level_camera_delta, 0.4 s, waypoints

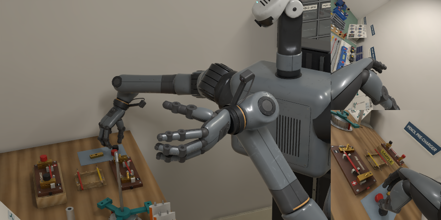R -260 978 1888, 0 100 0, -79 0 -62, 32, tips 17 22 123, 26 71 124, 6 71 124, -13 40 66. L -28 480 997, -98 -17 7, 11 -23 97, 96, tips 17 13 122, 29 -106 123, 6 -107 125, -18 -107 121. Base. Camera 1819, -3 41 91, 100 6 0

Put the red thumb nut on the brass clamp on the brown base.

R499536501500505501500t500500500i500500500m500500500r500500500 L499500500 B500500500
